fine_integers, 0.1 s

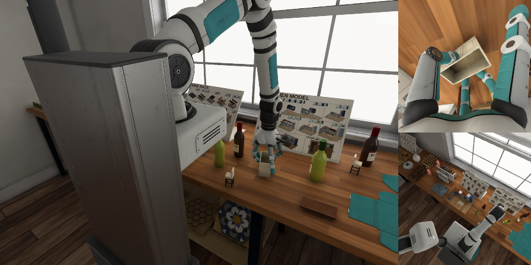R 530 -100 67, 0 0 -100, -30 95 0, 49, tips 0 -32 146, 103 -34 137, 18 27 146, -18 27 146, -105 -34 136. Base. Camera -280 -352 614, 71 54 -45, 58 -81 -6
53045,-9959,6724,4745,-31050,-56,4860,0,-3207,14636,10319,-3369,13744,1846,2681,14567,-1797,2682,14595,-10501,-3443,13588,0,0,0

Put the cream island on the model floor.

53010,-9907,7631,4746,-31047,-56,3407,0,-1862,14068,9819,-3169,14044,1364,1705,14273,-1339,1593,14230,-9901,-3243,13988,-4,-1,0
